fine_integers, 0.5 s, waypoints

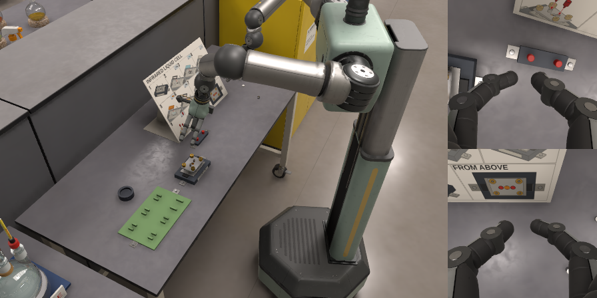R 452 -374 142, 42 -16 -89, -36 -93 0, 17, tips 0 -18 145, 23 103 129, 0 16 146, -23 102 130. L 569 -51 111, 19 -13 -97, -25 -96 8, 13, tips 0 18 144, 23 -102 130, 0 -12 145, -23 -102 130. Base. Camera 368 1210 1146, 5 -74 -67, -100 -7 0
45205,-37379,14229,29328,-5427,6922,1687,0,-1841,14490,2303,10260,12906,0,1617,14639,-2303,10213,12951,56885,-5073,11070,29998,-3745,3130,1314,0,1845,14404,2303,-10227,12954,0,-1238,14511,-2303,-10210,12966,0,0,0

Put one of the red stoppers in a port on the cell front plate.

45201,-37397,14224,29329,-5427,6924,1704,0,-1884,14472,2303,10255,12910,0,1605,14643,-2303,10205,12959,57238,-6718,6117,28925,-8082,5075,1907,0,1894,14488,2303,-10286,12884,0,-1792,14642,-2303,-10296,12866,6,10,-3
